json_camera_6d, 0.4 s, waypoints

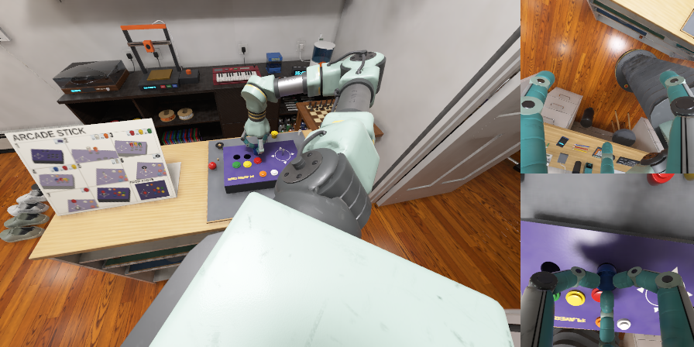R -12 -105 723, -1 62 79, 97 19 -14, 18, tips 0 -19 132, 15 8 133, -14 8 133. L -432 147 51, 0 62 79, 46 -70 55, 142, tips 0 82 147, 71 -41 147, -71 -41 147. Base. Head -62 52. Camera 604, 0 -62 -79
{"right": {"position": [-0.012, -0.105, 0.723], "rotation": [0.238, -0.764, 0.600, 0.971, 0.191, -0.142], "gripper": 0.018, "thumb": [0.000, -0.019, 0.132], "index": [0.015, 0.008, 0.133], "middle": [-0.014, 0.008, 0.133]}, "left": {"position": [-0.432, 0.147, 0.051], "rotation": [-0.887, -0.363, 0.284, 0.461, -0.699, 0.547], "gripper": 0.142, "thumb": [0.000, 0.082, 0.147], "index": [0.071, -0.041, 0.147], "middle": [-0.071, -0.041, 0.147]}, "base": [0.000, 0.000, 0.000], "head": [-1.089, 0.905]}

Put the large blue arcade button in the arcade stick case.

{"right": {"position": [-0.012, -0.091, 0.741], "rotation": [0.253, -0.761, 0.597, 0.967, 0.203, -0.151], "gripper": 0.003, "thumb": [0.000, -0.014, 0.129], "index": [0.008, 0.003, 0.128], "middle": [-0.007, 0.004, 0.128]}, "left": {"position": [-0.432, 0.147, 0.052], "rotation": [-0.887, -0.364, 0.284, 0.461, -0.699, 0.546], "gripper": 0.142, "thumb": [0.000, 0.082, 0.147], "index": [0.071, -0.041, 0.147], "middle": [-0.071, -0.041, 0.147]}, "base": [0.000, 0.000, 0.001], "head": [-1.087, 0.904]}
